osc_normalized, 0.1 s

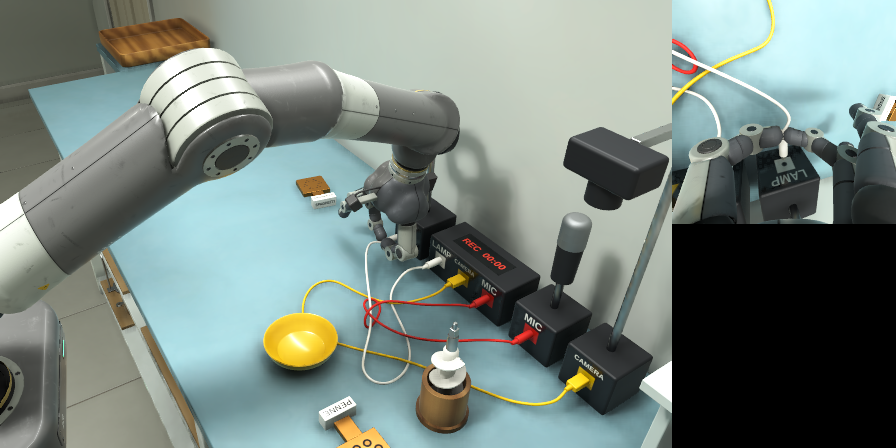R 694 216 40, -7 27 -96, -11 96 27, 0, tips 0 -14 158, 30 94 177, 0 9 160, -30 94 177. Base. Camera 317 -575 689, 28 77 -57, 94 -34 0

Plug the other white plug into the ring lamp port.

[0.008, 0.003, 0.004, 0.000, -0.019, -0.005, 1.00, 0.000, 0.000, 0.000, 0.000, 0.000, 0.000, 0.000, 0.000, 0.000, 0.000, 0.000, 0.000, 0.000, 0.000, 0.000]
